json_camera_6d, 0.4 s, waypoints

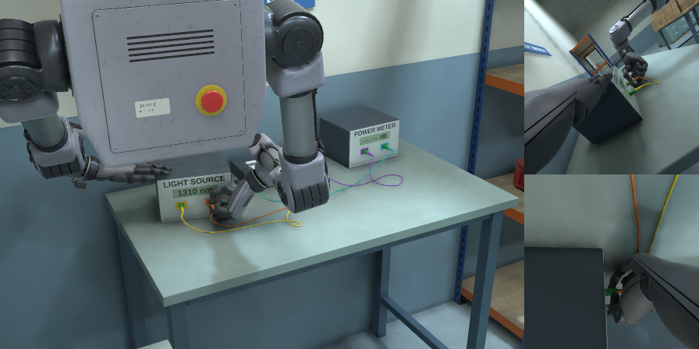R -145 78 1671, -96 0 28, -1 100 -1, 0, tips 12 42 106, 22 57 110, 5 44 64, -12 42 57, -28 40 52. L -327 60 1673, 42 75 51, -84 54 -10, 29, tips 56 -104 74, 30 -143 97, 5 -153 102, -20 -145 98, -44 -122 85. Base. Camera 789, -3 -92 -40
{"right": {"position": [-0.145, 0.078, 1.671], "rotation": [0.279, 0.007, 0.960, -0.006, 1.000, -0.005], "gripper": 0.000, "thumb": [0.012, 0.042, 0.106], "index": [0.022, 0.057, 0.110], "middle": [0.005, 0.044, 0.064], "ring": [-0.012, 0.042, 0.057], "little": [-0.028, 0.040, 0.052]}, "left": {"position": [-0.327, 0.060, 1.673], "rotation": [0.350, 0.381, -0.856, -0.836, 0.539, -0.103], "gripper": 0.029, "thumb": [0.056, -0.104, 0.074], "index": [0.030, -0.143, 0.097], "middle": [0.005, -0.153, 0.102], "ring": [-0.020, -0.145, 0.098], "little": [-0.044, -0.122, 0.085]}, "base": [0.000, 0.000, 0.000]}

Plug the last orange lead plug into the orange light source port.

{"right": {"position": [-0.147, 0.081, 1.668], "rotation": [0.286, -0.057, 0.957, -0.005, 0.998, 0.061], "gripper": 0.009, "thumb": [0.016, 0.029, 0.108], "index": [0.023, 0.064, 0.109], "middle": [0.005, 0.044, 0.074], "ring": [-0.011, 0.040, 0.068], "little": [-0.027, 0.038, 0.059]}, "left": {"position": [-0.331, 0.081, 1.673], "rotation": [0.356, 0.362, -0.861, -0.869, 0.467, -0.163], "gripper": 0.015, "thumb": [0.055, -0.105, 0.074], "index": [0.027, -0.123, 0.115], "middle": [0.005, -0.132, 0.121], "ring": [-0.019, -0.139, 0.104], "little": [-0.044, -0.122, 0.085]}, "base": [0.000, 0.000, 0.000]}
